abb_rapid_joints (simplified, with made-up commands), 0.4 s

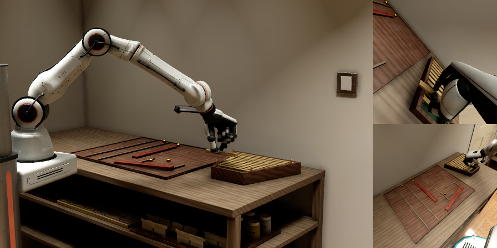R joints 58 39 85 38 39 -101, 529 -556 919, 1 -17 -99, 100 -9 3, 0, tips 25 51 155, 26 80 157, 9 63 89, -14 60 80, -31 59 72. Torso joints 530. Base. Camera -1377 -1425 1414, 87 47 -18, 47 -88 0
MoveAbsJ [57.6,38.9,84.8,38.3,38.8,-101.2], v10, fine, tool0;
g_MoveTo 0.0;
Set_thumb [24.5,51.0,154.9];
Set_index [25.9,80.3,156.9];
Set_middle [9.2,63.0,89.3];
Set_ring [-14.0,60.1,79.8];
Set_little [-31.0,59.4,72.2];
Set_torso [530.3];
Set_base [0.0,0.0,0.0];

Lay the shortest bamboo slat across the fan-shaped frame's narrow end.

MoveAbsJ [61.2,42.9,80.7,36.9,34.9,-94.8], v200, fine, tool0;
Set_thumb [25.3,56.0,152.8];
Set_index [26.8,76.3,154.3];
Set_middle [9.2,63.0,89.2];
Set_ring [-14.2,60.5,79.6];
Set_little [-30.1,58.8,72.9];
